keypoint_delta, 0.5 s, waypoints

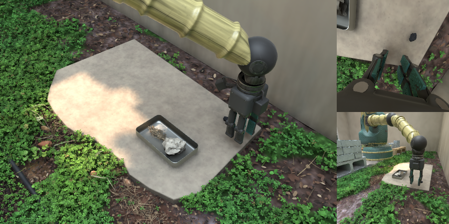R 196 662 623, 1 100 0, 74 -1 67, 36. Camera 721, 1 69 72, 100 -1 0

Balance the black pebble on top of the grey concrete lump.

R478508568496499506505499495
